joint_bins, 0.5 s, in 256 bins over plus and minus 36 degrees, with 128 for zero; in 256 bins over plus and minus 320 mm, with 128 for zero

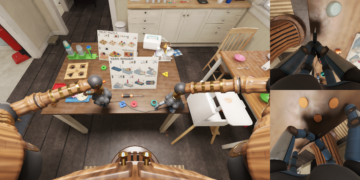R joints 55 79 -134 109 61 -54 -114, 512 -291 33, 0 0 -100, -100 -3 0, 6, tips 0 -13 163, 116 0 177, 0 12 163, -115 0 177. L joints 65 61 -113 121 -126 87 106, 496 222 127, 0 -1 -100, 73 68 -1, 0, tips 0 9 183, 12 -2 184, -1 -6 182, -12 2 182. Torso joints 587. Base. Head 0 57. Camera 107 -1 937, 54 0 -84, 0 -100 0

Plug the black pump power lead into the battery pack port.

131 117 128 116 125 128 117 0 128 128 128 128 128 128 128 128 128 128 128 128 127 128 129 128 128 129 129 0 128 128 128 128 128 128 128 128 128 128 128 128 128 128 128 128 128 128
